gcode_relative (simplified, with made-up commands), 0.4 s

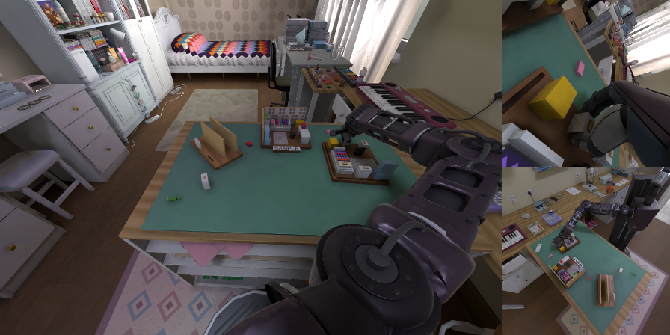R 296 -704 40, -22 -24 -95, 68 -73 3, 24, tips 11 21 104, 19 57 106, 4 58 105, -9 36 47, -18 35 43. Base. Head -38 46. Camera 101 -61 470, 55 -42 -72, -62 -79 -1

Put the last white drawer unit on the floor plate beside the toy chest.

G91 G1 X0.4 Y0.2 Z5.4 A0.0 B0.0 C0.0 S40.8
M100 (thumb) -1.4 -19.8 3.2
M100 (index) 0.6 14.8 1.8
M100 (middle) 0.1 14.8 1.8
M100 (ring) 0.1 -0.1 2.4
M100 (little) -0.3 0.0 1.9
